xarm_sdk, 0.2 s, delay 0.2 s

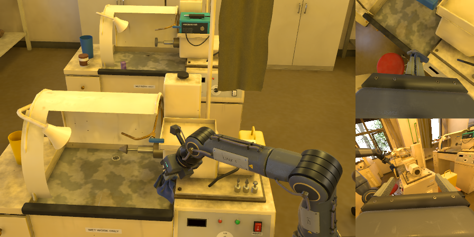R 335 -95 1078, 34 94 -7, 93 -34 -15, 110. L 235 631 980, 35 43 -83, 58 -80 -17, 3. Camera -701 552 1767, 85 5 -52, 6 -100 1
right.set_servo_cartesian([335.4, -95.3, 1078.1, -114.4, -80.2, 4.3])
right.set_gripper_position(850)
left.set_servo_cartesian([234.8, 631.1, 980.4, -168.6, -32.0, 29.7])
left.set_gripper_position(23)

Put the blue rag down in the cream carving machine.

right.set_servo_cartesian([335.3, -95.6, 1078.0, -114.3, -80.2, 4.3])
left.set_servo_cartesian([262.5, 592.8, 1069.3, -171.3, -23.6, 21.0])
left.set_gripper_position(0)
